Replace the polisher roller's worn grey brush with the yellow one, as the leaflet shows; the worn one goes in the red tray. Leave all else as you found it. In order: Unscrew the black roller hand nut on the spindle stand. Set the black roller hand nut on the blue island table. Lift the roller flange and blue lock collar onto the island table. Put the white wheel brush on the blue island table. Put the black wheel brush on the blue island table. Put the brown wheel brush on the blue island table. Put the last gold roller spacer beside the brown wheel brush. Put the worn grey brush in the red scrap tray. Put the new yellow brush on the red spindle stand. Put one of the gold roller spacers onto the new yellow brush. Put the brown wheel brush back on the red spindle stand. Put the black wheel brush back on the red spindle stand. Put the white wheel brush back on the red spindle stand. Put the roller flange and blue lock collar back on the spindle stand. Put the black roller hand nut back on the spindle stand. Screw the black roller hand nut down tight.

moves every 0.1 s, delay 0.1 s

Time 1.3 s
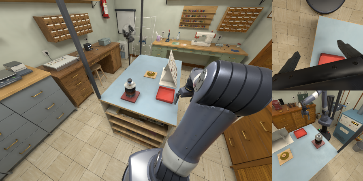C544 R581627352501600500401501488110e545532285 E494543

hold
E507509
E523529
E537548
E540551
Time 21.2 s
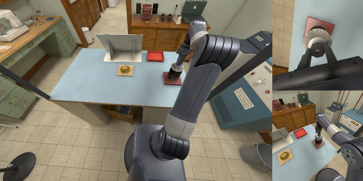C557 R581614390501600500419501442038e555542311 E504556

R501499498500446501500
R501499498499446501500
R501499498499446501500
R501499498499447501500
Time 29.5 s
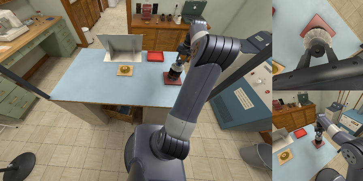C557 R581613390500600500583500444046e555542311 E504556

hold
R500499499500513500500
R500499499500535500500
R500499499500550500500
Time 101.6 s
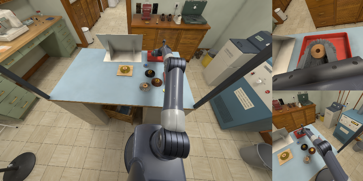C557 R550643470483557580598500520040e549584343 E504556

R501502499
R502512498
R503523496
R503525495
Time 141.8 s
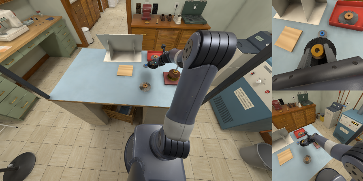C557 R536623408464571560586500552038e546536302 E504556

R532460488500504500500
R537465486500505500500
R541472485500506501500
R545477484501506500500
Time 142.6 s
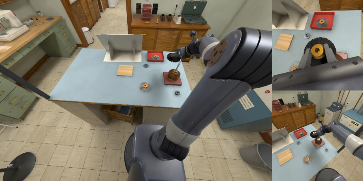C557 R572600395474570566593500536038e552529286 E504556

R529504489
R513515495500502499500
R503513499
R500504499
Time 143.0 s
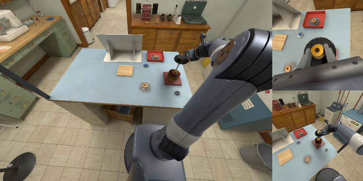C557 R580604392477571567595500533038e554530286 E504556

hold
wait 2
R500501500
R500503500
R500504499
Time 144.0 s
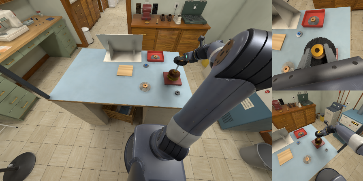C557 R581606392477571567595500533038e555530287 E504556

hold
hold
R500506499
R500513499
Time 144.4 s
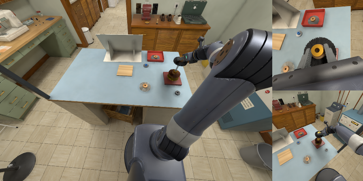C557 R581608392477571567595500533038e555530287 E504556

R500516500
R500518499
R500526499
R500533499
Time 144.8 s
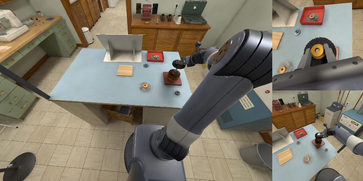C557 R581617392477571567594500533038e557532291 E504556

R500532499
R500526499
R500517499
R500508499
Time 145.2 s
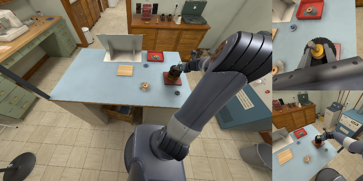C557 R580628392477571567594500533038e560535295 E504556

hold
hold
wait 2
R500500499500500500514
hold
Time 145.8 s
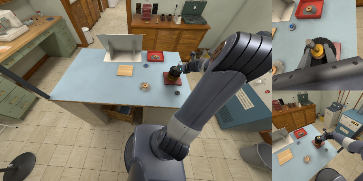C557 R581629392477571567594500533038e561535297 E504556

hold
hold
hold
hold
R502489491
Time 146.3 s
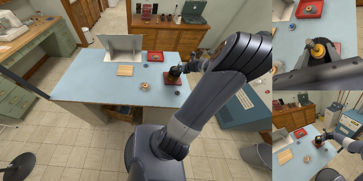C557 R581630392477571567594500533052e561535297 E504556

R505477483
R507464479
R506456481500500500506
R501451487500499500500
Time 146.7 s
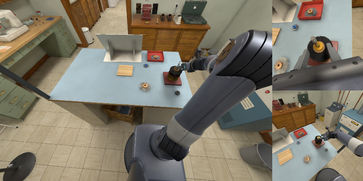C557 R583618385477570567595500533052e558531289 E504556

R494455493500497500500
R478478494499492500500
R462504491499487501500
R455521489500484501500
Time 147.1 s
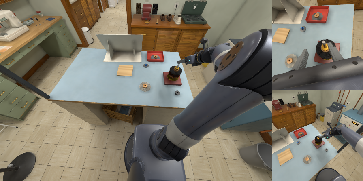C557 R574605381470571563590500543058e551527279 E504556

R455528489501484500500
R456531489500485500500
R458531489500485500500
R458530489500485500500
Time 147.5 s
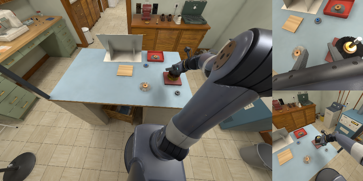C557 R557617377457571556579500561058e550527281 E504556

R457530489500485501500
R457530489500485501500
R458529489500485500500
R459529488500485500500
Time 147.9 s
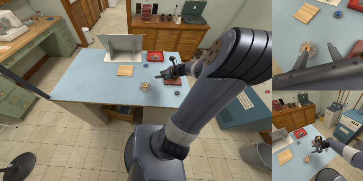C557 R535632371444571543561500579058e549530291 E504556

R460529488500486500500
R465525490500488500500
R473519492500490500500
R486510495
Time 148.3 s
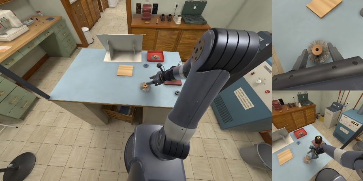C557 R520643367437571532545500589058e547534300 E504556

R496503498500498501500
hold
R501499499
R501500499500500500495
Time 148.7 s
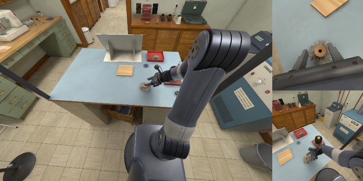C557 R519644367436570531543500590058e546535301 E504556

R499507500
R497515502
R495519502
R495520502
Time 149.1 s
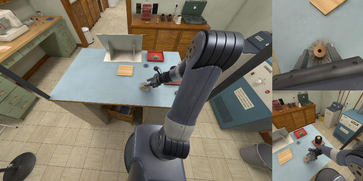C557 R517650367436570531543500590053e547537305 E504556

R496518502500501499500
R497514501
R499508500500500500500
hold
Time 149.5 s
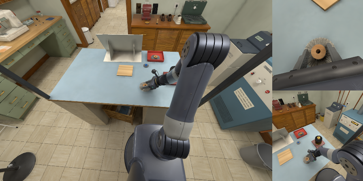C557 R516656368437571531544500590053e546540310 E504556

hold
R500499499500500500478
hold
hold
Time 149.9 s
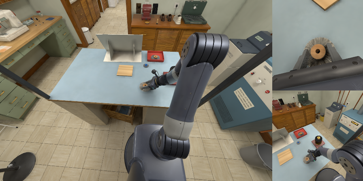C557 R516656368436571531544500590044e547541311 E504556

hold
hold
hold
hold
R500499499500500500490
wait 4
R502484500
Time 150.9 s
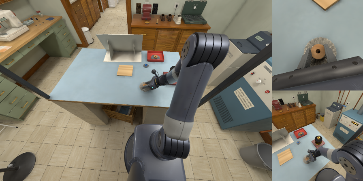C557 R516656368437571531544500590038e546541311 E504556

R505468502500502500500
R514459505500505500500
R524456509500508500500
R534458513500512500500
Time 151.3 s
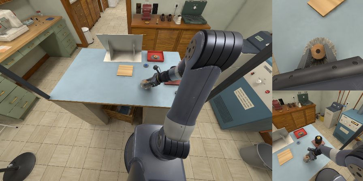C557 R520643370438571534548500588038e546533298 E504556

R540462515500514501500
R542465516500515500500
R542465516500515500500
R543464515501515500500
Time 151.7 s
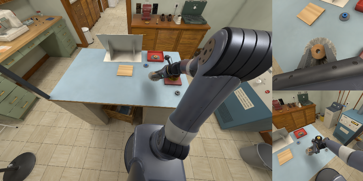C557 R535628376445571544564501577038e548530290 E504556

R543465515501515500500
R542466515500515500500
R543465516500515500500
R543465516500515499500
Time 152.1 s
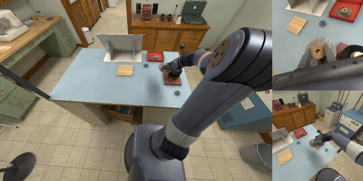C557 R556610384458571557581501558038e550528283 E504556

R543467515500515499500
R543476515500515500500
R541488514501514500500
R526506509501509500500
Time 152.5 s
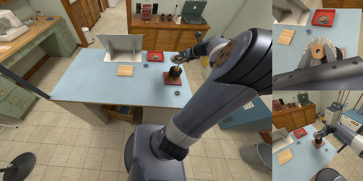C557 R573599390471571564591501541038e552528283 E504556

R510519502500504500500
R502516500
hold
hold
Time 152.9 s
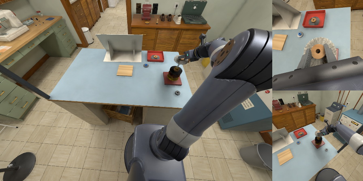C557 R580603392477571567595501533038e554530286 E504556

R499499499
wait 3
R499500499
hold
hold
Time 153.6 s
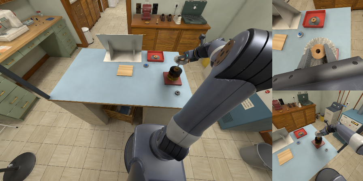C557 R580604392477571566594501533038e554530286 E504556

hold
R500500500
R500502500
R500503499
R501504499
R501504499
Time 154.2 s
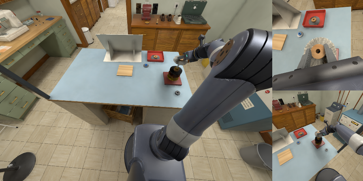C557 R580605392477571567594500533038e555530287 E504556

R500504499
R499503499
R499503500500500500500
hold
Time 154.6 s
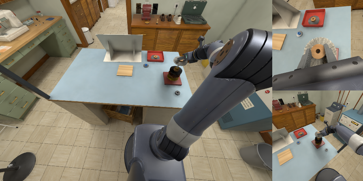C557 R580606392477571567595500533038e555530287 E504556

hold
R499513500
R499525500
R499529500
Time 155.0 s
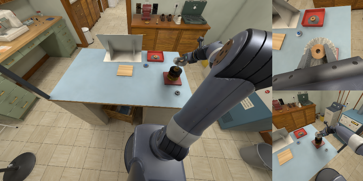C557 R580610392477571567595500533038e556531289 E504556

R499525499
R499517499
R499509500
R499503500
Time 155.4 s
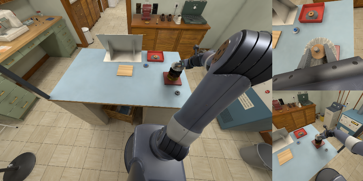C557 R580619392477571567595500533038e558532292 E504556

hold
R499500500
hold
R500499499
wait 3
R500500500500500500514
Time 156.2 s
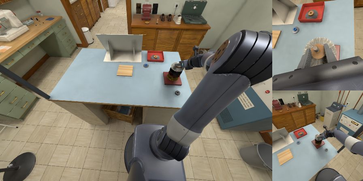C557 R580620392477571567595500533038e558533292 E504556

hold
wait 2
R500499499
hold
hold
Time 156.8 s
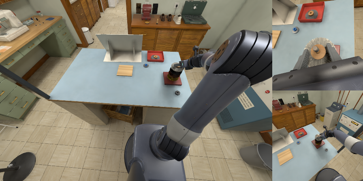C557 R580620392477571567595500533052e558533292 E504556

R502489491
R505477483
R506465479
R505460481500500500520
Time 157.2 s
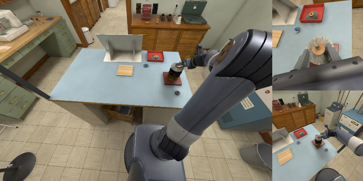C557 R582611386477571567595500533052e555530285 E504556

R496464495500499500500
R485477510
R475500522500498500500
R470519527
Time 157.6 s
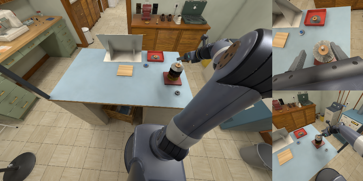C557 R576602389476571566594500534072e552528283 E504556

R468528529500498500500
R468528528500498500500
R468528528500498500500
R467528527501498500500
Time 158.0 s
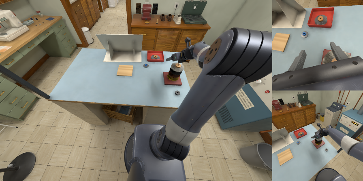C557 R562615402474571565593500537072e551532295 E504556

R467528528501498500500
R468528528500498500500
R468528528500498500500
R469527527501498500500
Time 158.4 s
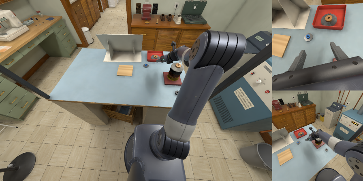C557 R549626413472571564592500540072e550537305 E504556

R468527528501498500500
R468527528500498500500
R468528528500498500500
R469527527501498500500
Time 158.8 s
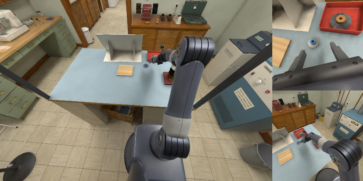C557 R535638426470571563591500542072e545547318 E504556

R473522522
R479517517501499501500
R489509509
hold
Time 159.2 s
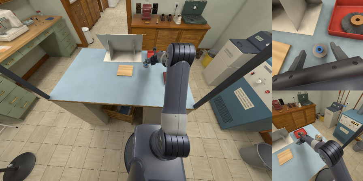C557 R524648435468571563590500544072e540557328 E504556

R501498499500500500500
hold
hold
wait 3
R501499499
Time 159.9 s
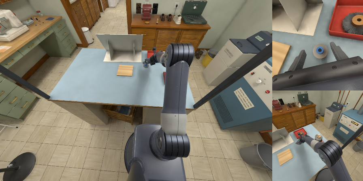C557 R524648435468571563590500544072e540558329 E504556

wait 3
R500507501500500500495
R499515503
R498519504
R498519504
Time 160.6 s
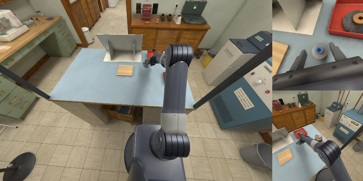C557 R524652436468571563590500544067e540560331 E504556

R498518503
R499513503
R500507501
hold
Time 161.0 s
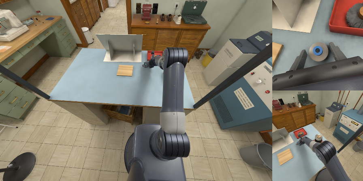C557 R523659438468571563590500544067e540566335 E504556

hold
R500499499500500500477
hold
hold
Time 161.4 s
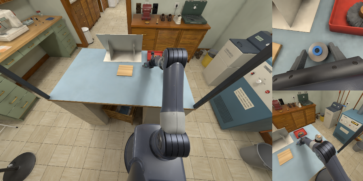C557 R523660438468571563590500545056e540566335 E504556

hold
hold
hold
R502489499500500500490
R505479496
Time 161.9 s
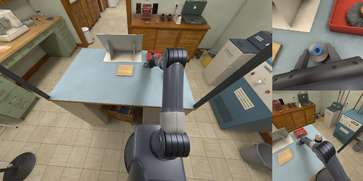C557 R523660438468571563590500545051e540566335 E504556

R513472489
R521469482500501500500
R529467477500502500500
R534466473500502500500
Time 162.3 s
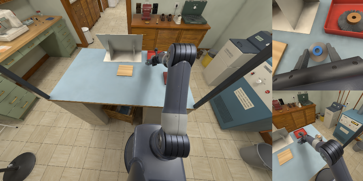C557 R530647433469571564590500543051e542558329 E504556

R535466471500502500500
R535467471500502500500
R535467471500502500500
R535466471500502500500
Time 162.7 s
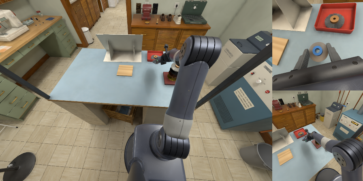C557 R547631419472571565592500540051e549543312 E504556

R535466471500502500500
R535466471500503500500
R536466471
R536466471500502500500
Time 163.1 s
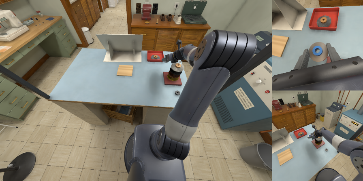C557 R561618408474570566593500537051e552536302 E504556

R535468472500502500500
R533470473500502500500
R529479477500502500500
R523492482
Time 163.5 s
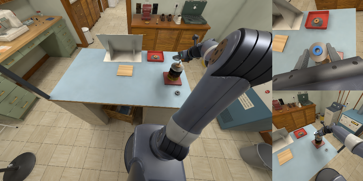C557 R577604395476570567594500534051e554530288 E504556

R514504489499501500500
R505511495
R501509499
hold
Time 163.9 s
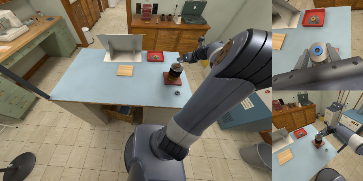C557 R580607392477571566594500533051e555530287 E504556

hold
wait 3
R499499500
hold
hold
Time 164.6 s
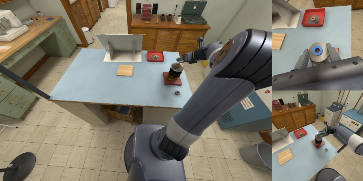C557 R580607392477571566594500533051e555530288 E504556

hold
R500501499
R500503499
R500504499
R500503499
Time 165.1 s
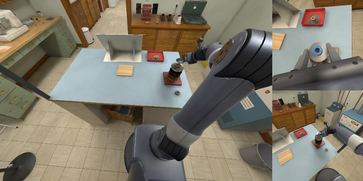C557 R580609392477571566594500533051e555530288 E504556

R500503499
R500504499
R500503499
hold
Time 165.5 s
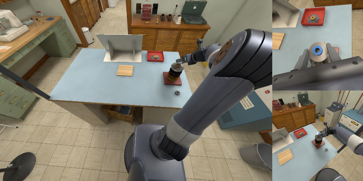C557 R580610392477571567594500533051e556531288 E504556

R500500499
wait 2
R500506500
R500512499
R500514499
